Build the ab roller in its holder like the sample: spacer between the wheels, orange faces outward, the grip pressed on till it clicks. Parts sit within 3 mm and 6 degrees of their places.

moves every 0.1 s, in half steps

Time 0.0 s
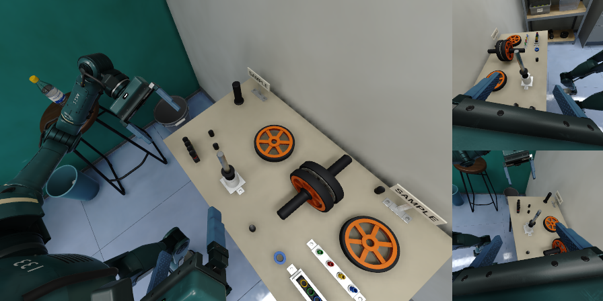C563 R469588256485564576577460550110e515605175 L439615327564557449425534443110e346627334

hold
B501498499
B503492495
B507485490
B510478485
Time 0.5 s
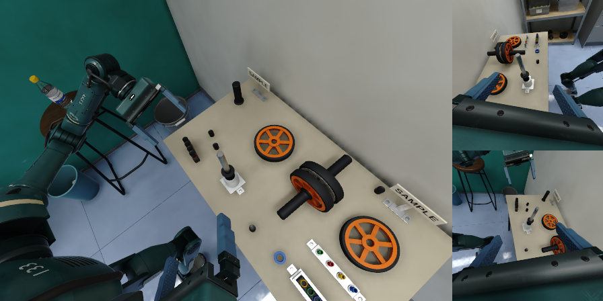C563 R474588252486564576578460548110e518605171 L445615324563557448424534445110e351627333

B512473482
B513469480
B514467479
B514467479
B513470480
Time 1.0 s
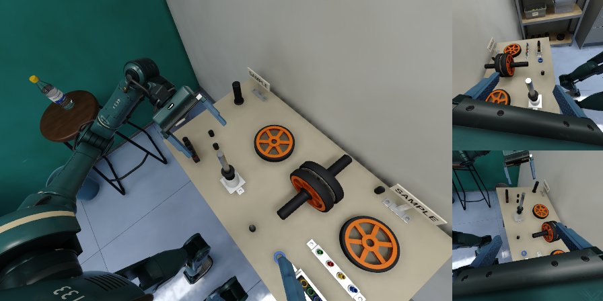C563 R492588239491564577581460542110e531605155 L468615313559557444420534450110e376627328

B511474482
B509479486
B506486491
B503493495
hold
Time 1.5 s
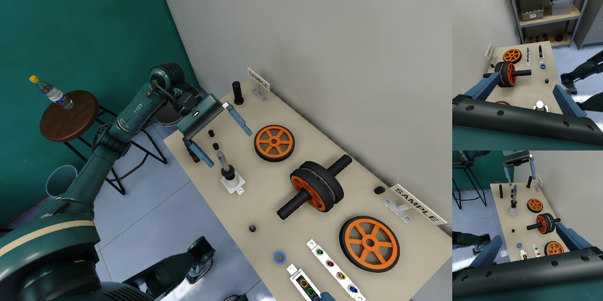C563 R504588230495564577583460539110e538605144 L483615305557557441418534454110e392627325

hold
hold
hold
hold
R512512507500504502460
R525526515500512504460
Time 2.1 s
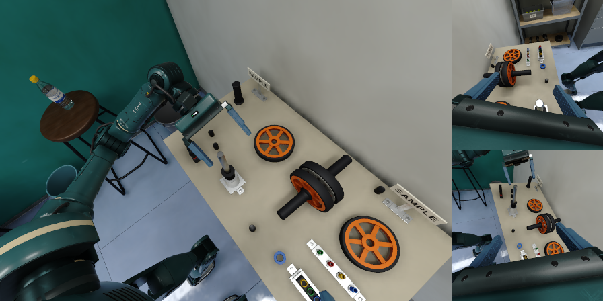C563 R504589231496564577584460538110e538605144 L483615305557557441418534454110e392627325

R547544526498520508460
R562560537495528512460
R572570541497532512460
R576574544497532512460
R574576541497534514460
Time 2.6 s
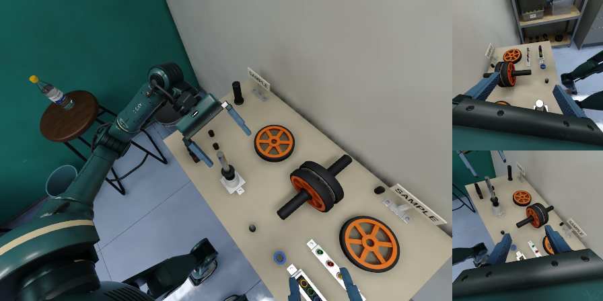C563 R521605241508566575594470516064e536614143 L483615305557557441418534454110e392627325

R570578541497534514463
R566586537495534514500
R559590531495534512500
R553596528497534512500
R549598526497534512500
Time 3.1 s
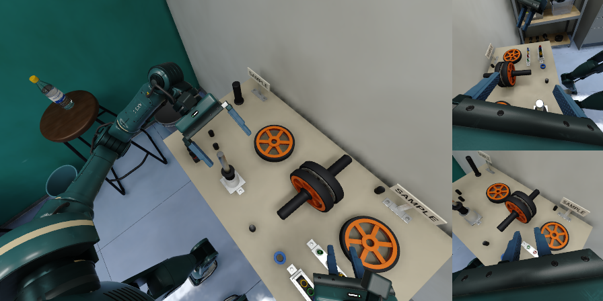C563 R538628251522570568598483487027e534624147 L483615305557557441418534454110e392627325

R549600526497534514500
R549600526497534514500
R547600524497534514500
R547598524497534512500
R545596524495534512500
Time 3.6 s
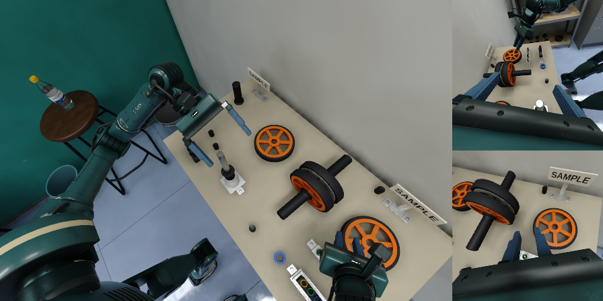C563 R551656258532576557590495456027e530635154 L483615305557557441418534454110e392627325

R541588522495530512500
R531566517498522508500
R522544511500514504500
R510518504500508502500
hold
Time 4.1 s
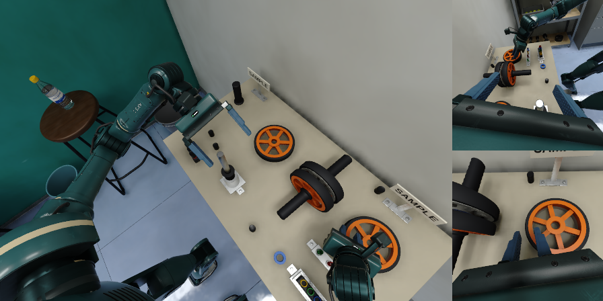C563 R559671262536579549581500441027e528641161 L483615305557557441418534454110e392627325

hold
hold
hold
R510500492
R521500481
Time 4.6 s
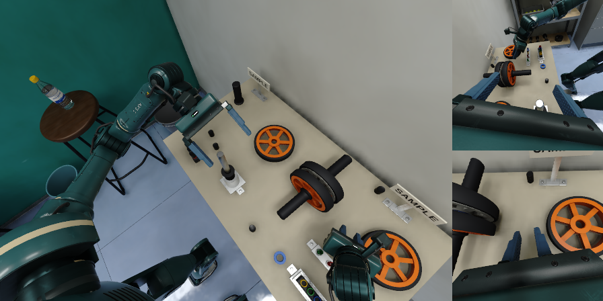C563 R559671262536579549580500441027e528641161 L483615305557557441418534454110e392627325

R534498465
R540498456
R536498460
R525500473
R511500486
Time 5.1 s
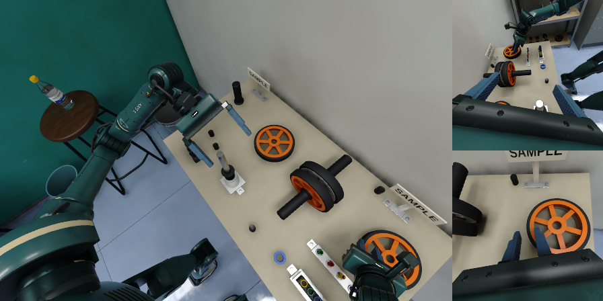C563 R568671252536579549580500440027e529638153 L483615305557557441418534454110e392627325

R502500496
hold
hold
hold
R506508506
R511516515
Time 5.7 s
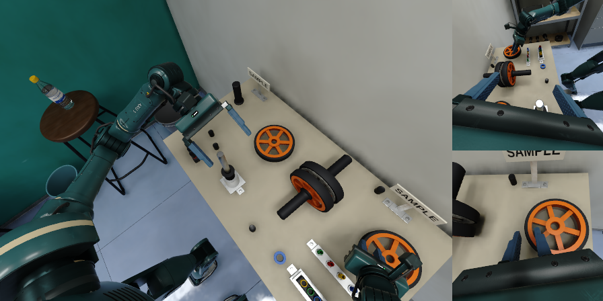C563 R569672252536579549580500440027e529638153 L483615305557557441418534454110e392627325

R513528519
R511538519
R508542510
R502538504502500500500
R500528500
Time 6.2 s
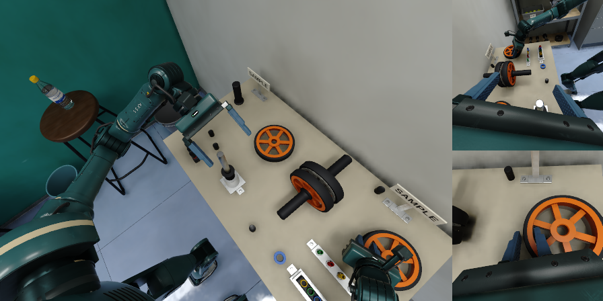C563 R571682255536579549580501441027e527642157 L483615305557557441418534454110e392627325

R500518500
R500510500
hold
hold
R500498500500500500473
hold
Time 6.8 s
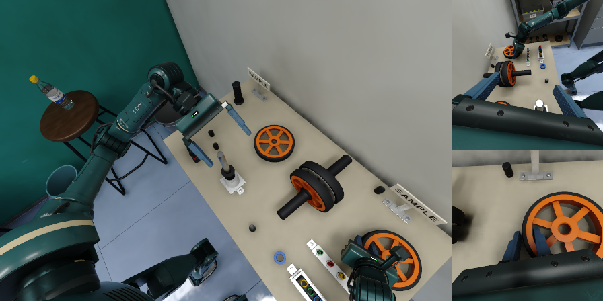C563 R571683255536579549580501440022e526642157 L483615305557557441418534454110e392627325

hold
hold
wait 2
R500484500 L502498502496500496460
R500464500 L506496506492498492460
R494438506502500504500 L510494510485498483460
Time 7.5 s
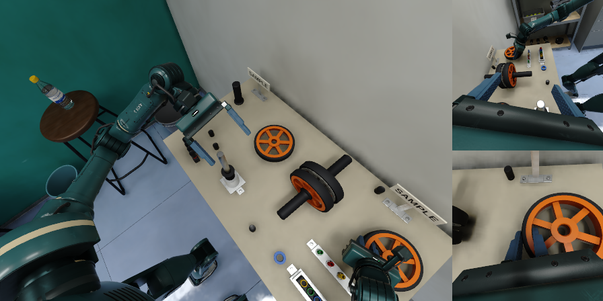C563 R571681255536579550580501440021e527641157 L483615306558555440419535453104e391628324

R483420513506500510500 L513490515481498477460
R469414523511498521500 L515490519477498473460
R457420530513498529500 L515488519475496471460
R452424534515498533500 L515488517475496471460
R452422536517498533500 L515488517475498473464
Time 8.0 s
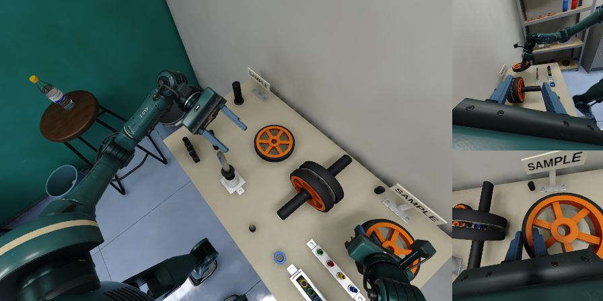C563 R563661261521580557579521442021e530636161 L487612310569528433429542444059e390637320

R450424536517500533500 L519490513475498473500
R448422536517500533500 L522490509475496471500
R450422536517498533500 L522488507475496471500
R450422534518498535500 L524488507475496473500
R450422534518498535500 L524488507475498473500
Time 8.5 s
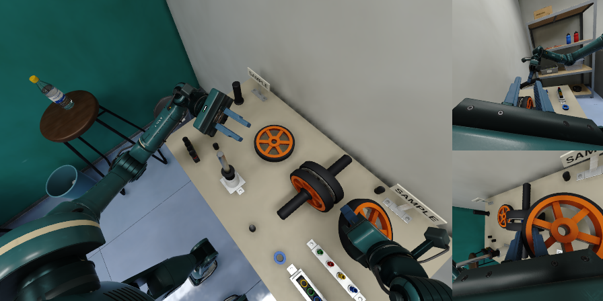C563 R548637271492570571566557450021e531633168 L493609313574489433444545430027e397648312

R452422534517498533500 L522488507475498471500
R450422538517498533500 L522488507475496471500
R446424540517500533500 L522488509475496471500
R442432539516500535500 L520490509475496473500
R438436543518498535500 L518492507477498475500
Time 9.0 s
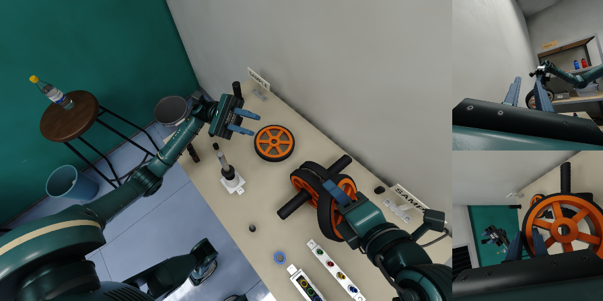C563 R534617281471553580543582462020e530631178 L499605315568455442458540419027e408657302

R436440545519498533500 L514494505483498481500
R436440545517500533500 L510494504491498488500
R434440545516500535500
R434440545518498535500 L500498500498500498500
R438442543519498533500
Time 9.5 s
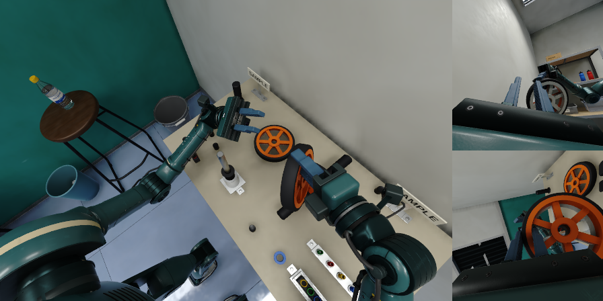C563 R518602292458530586518595475020e525634190 L501604316563443447463537415027e413659297

R442446541517498531500
R457458530511500523500
R473474519507500514500
R488488507
R496496502502500502500
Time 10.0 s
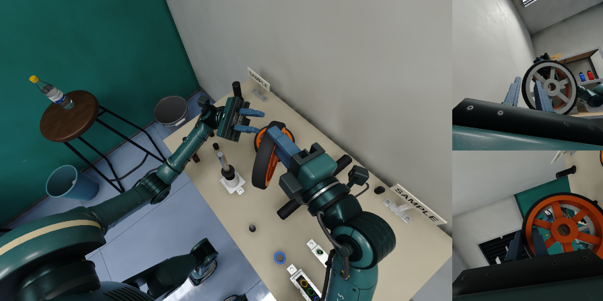C563 R506592301453510587497599487020e520636197 L501604316563443447463537415027e413659297

hold
hold
L506494496
L512488491
L521484483498500500500
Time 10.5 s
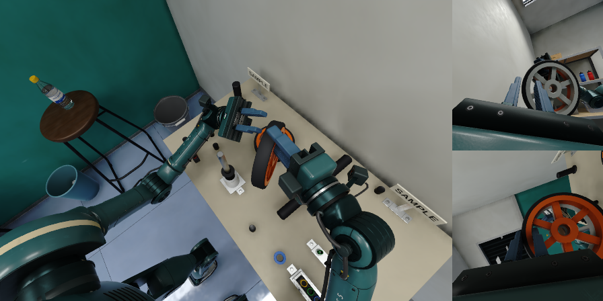C563 R506591301453510588497599487020e520636197 L503603315563443447463537415027e414659297

L529484479
L533488479
L533496485
L527500489
L516498493
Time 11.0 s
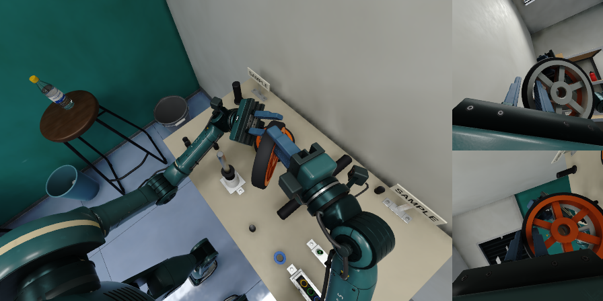C563 R506591301453510588497599487020e520636197 L511601311563442448463536415027e420658296

L506500496
hold
hold
L500500500498500500473
hold
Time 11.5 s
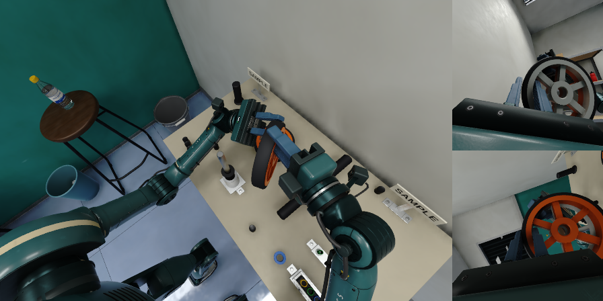C563 R506591301453510588497599487020e520636197 L511601310563442448463536415024e420658296

L500500500500500500500
hold
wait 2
R500500500498500502510
R500500500498500502507
hold
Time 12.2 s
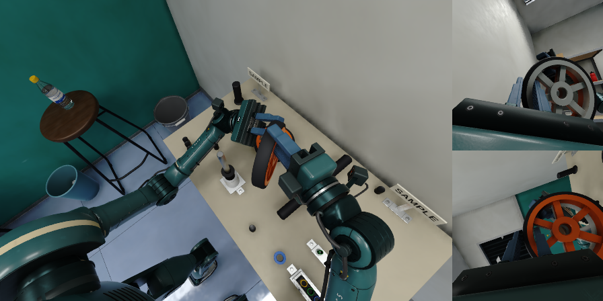C563 R506591301453509588496599487027e520636197 L511601310563442448463536414020e420658295

hold
R504500494
R515498485
R530500467
R542502450498500498500e513506469
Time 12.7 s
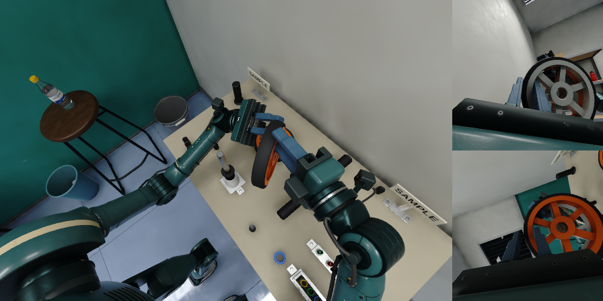C563 R509591297453510588496599487027e521636194 L511601310563442448463536415020e420658296

R537512446494498492527 L498498500500500502500
R514532453491498484500 L494496502500498508500
R492550462487498477500 L486496505499494516500
R477564469483498471500 L478496507501492524500
R469568473481498469500 L472494509501490530500
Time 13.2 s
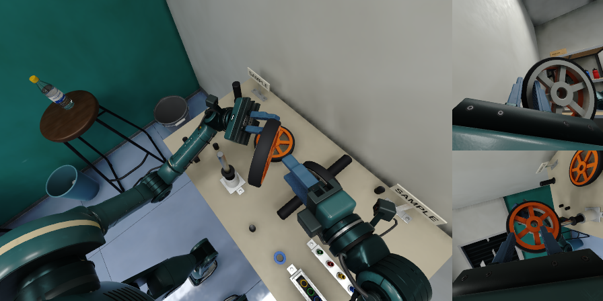C563 R513599286454523586510597479051e525638184 L509601311569448450462533414020e413658299

R469568473481498469500 L470492509501488532500
R469570471481498469500 L468492509500488534500
R471570471481498469500 L470494509500488534500
R477568469481498469500 L469496511500488534500
R486568463481498467500 L465496510500488534500
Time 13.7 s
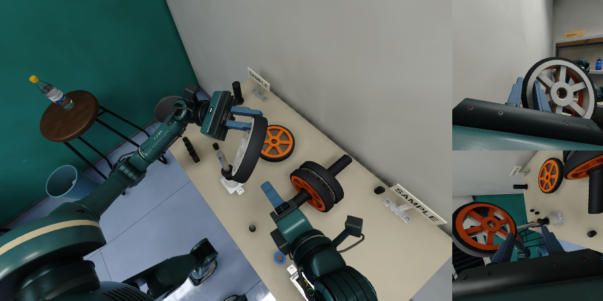C563 R504620278466552578540583462054e527639176 L500599314588476459464522409020e392650311

R494566460481498469500 L466496508498488534500
R500570456481498469500 L465496510500488534500
R504568454481498469500 L465498510500488534500
R506568454481498469500 L465500510500488534500
R504566454481498469500 L465506510500488534500
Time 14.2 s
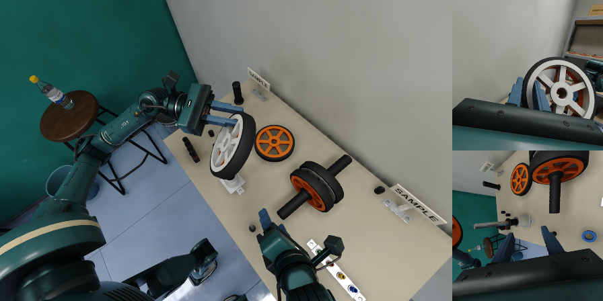C563 R504639266484572567562560450054e529639167 L491598317595506470470512405020e372629320

R504566454481500467500 L465514510500488536500
R506566454481500467500 L463522510500488536500
R506566454481498469500 L464524508500488534500
R506564454479498469500 L463524510500488534500
R506562454481498469500 L463524510500488534500
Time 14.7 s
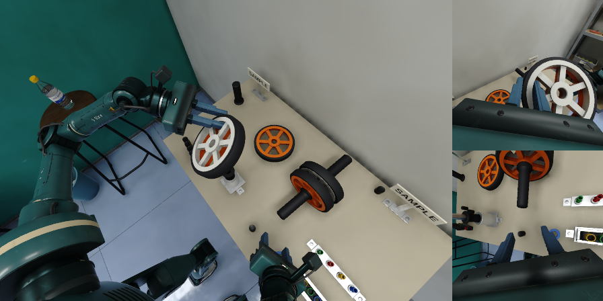C563 R506657254508584553577529443054e528639160 L481604319591538482479505402020e362611322

R506562454481498469500 L463524510500488534500
R506560456483500471500 L462524508500488534500
R506548464485500475500 L461524510500488534500
R503532476489500483500 L461522510500488534500
R501518486494500492500 L461522510500486534500
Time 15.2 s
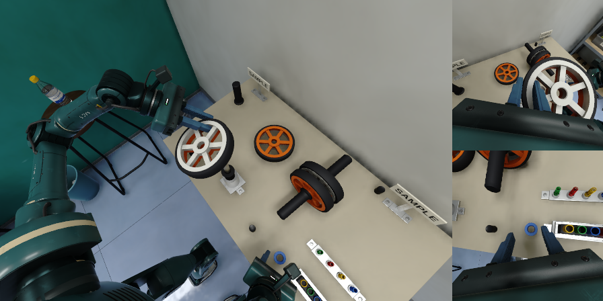C563 R507671244528587541581502441054e527642157 L470611322576565492490501401020e361607322

L462520508501488532500
L468516507501490528500
L478512507499494520500
L488506503500496510500
L494502500500498504500
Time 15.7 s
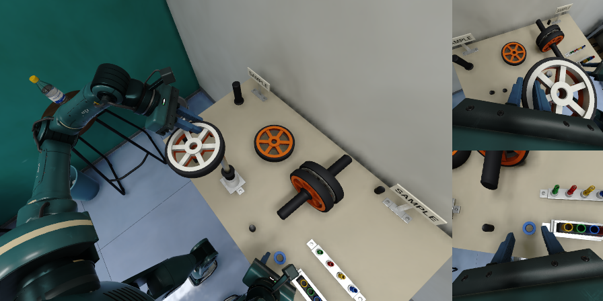C563 R507672243529587540581500441054e527642156 L463615324561580499498500400020e364607323

R500500500
hold
hold
L512502501
L524506501
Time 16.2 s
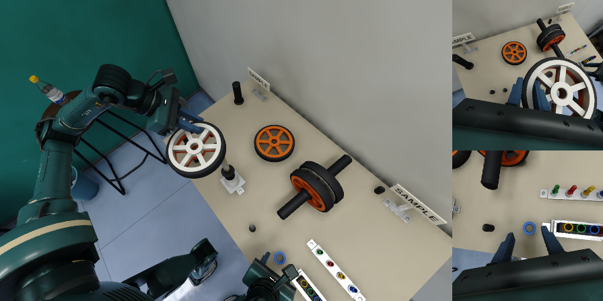C563 R507672243529587540581501441054e527642156 L464615324560580499498500400020e365608324

L542514500500498500500
L554518502500496500500
L550522502500496500500
L538524502500496500500
L520530501
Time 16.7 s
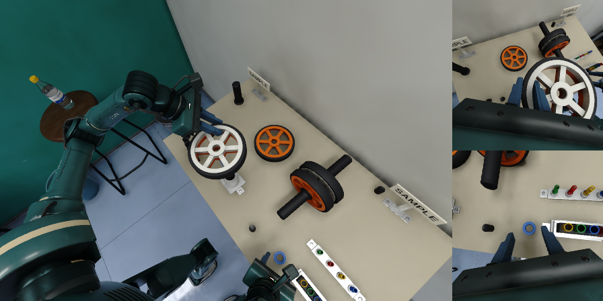C563 R507672243529587540580501441054e527642156 L476621325560580501501501400020e378614327

L506536498
L500548498
L498562500
L498572500
L498576498
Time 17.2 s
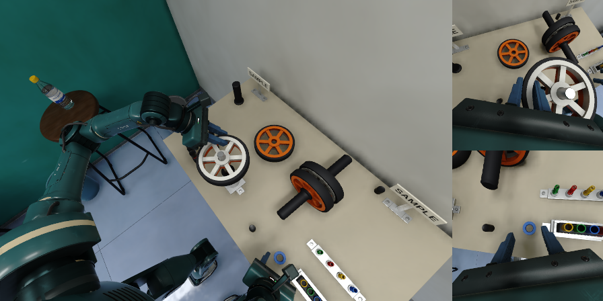C563 R507672243529587540581501441054e527642156 L476638325560580501501501400020e373618325

L500576500
L500576500
L500562500498500500500
L498546498
L500526498
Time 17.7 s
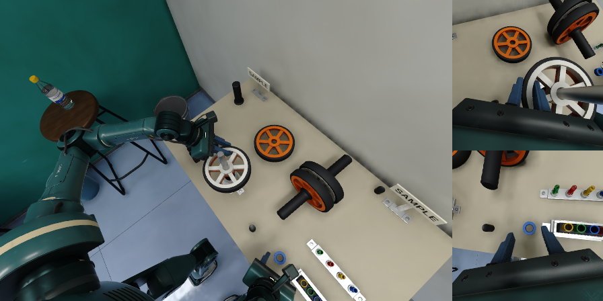C563 R507672243529587540581501441054e527642156 L476655325560580501501500400020e369621322

L500512500500500500510
L500504500500500500507
hold
hold
hold
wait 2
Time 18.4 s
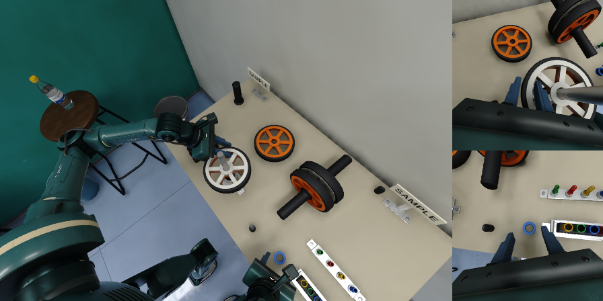C563 R507672243529587540581501441054e527642156 L476656325560580501501501400027e369622322

R502510502500498498500 L494486500
R506522506 L488470501
R510536510 L478454505500496500500
R511546513498498500500 L471448511500492500500
R511546513 L469458519500482500500
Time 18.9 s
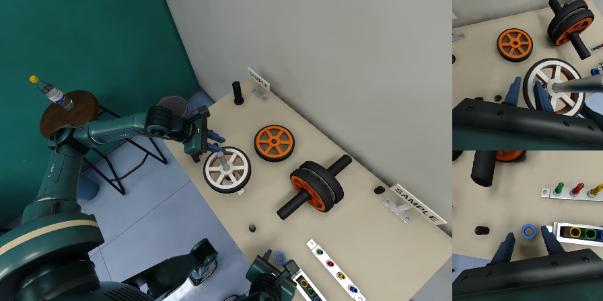C563 R509678245529587540581500441054e525644156 L473648326560580502503501400027e365616322

R509536512 L471478529500472500500
R506526508 L472492537500466500500
R502516504502500500460 L474498541500464500500
R502506502502500498460 L474500539500464500500
R500504502500500500460 L474502539500464500500
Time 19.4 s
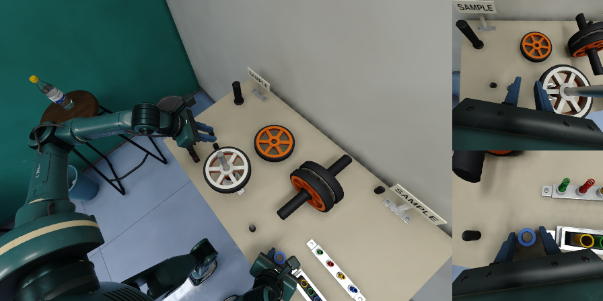C563 R511685246531586540581499441043e524645155 L464643335556580521534501406027e359609321

R496504504500498502460 L474502539500464500500
R498502502500500502465 L476500535500466500500
L481500527500474500500
R500502500 L487500517500484502500
L494500510
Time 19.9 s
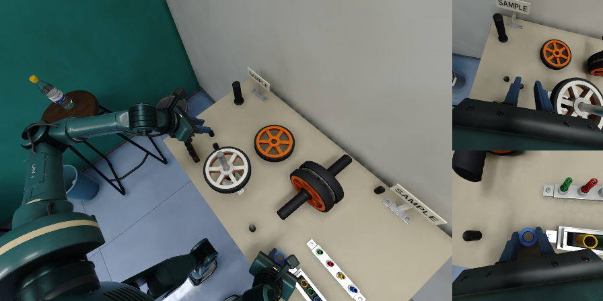C563 R511685247530587540581499442034e524645156 L458644343549580535558500418027e357607320

L500500502500498500500
hold
hold
hold
R500488500
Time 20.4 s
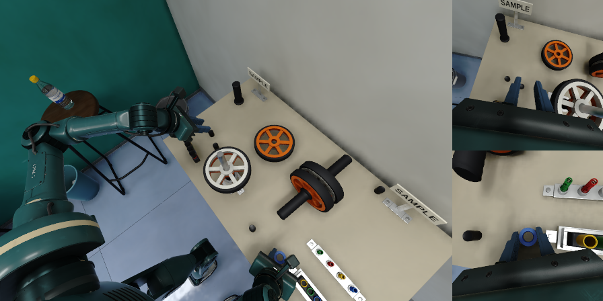C563 R511685247530587540581499442034e524645156 L458644343548580535558500419027e357607320

R500470500500498500500
R496446510500494500500
R489428520500490500500
R478422539500482500500
R467426555500474500500
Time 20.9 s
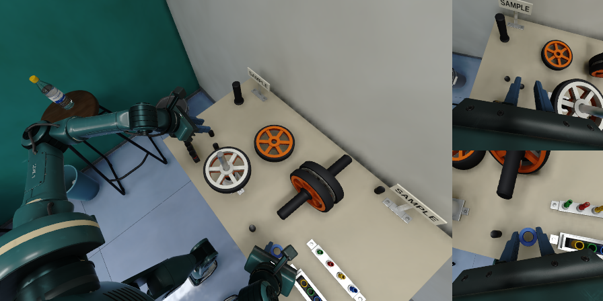C563 R507668253525587543587499451034e527641163 L458644343548580535558501419027e357607320

R463428564500470500500
R461428566500466500500
R459430568502466500500
R459430568502466500500
R459430566500466502500
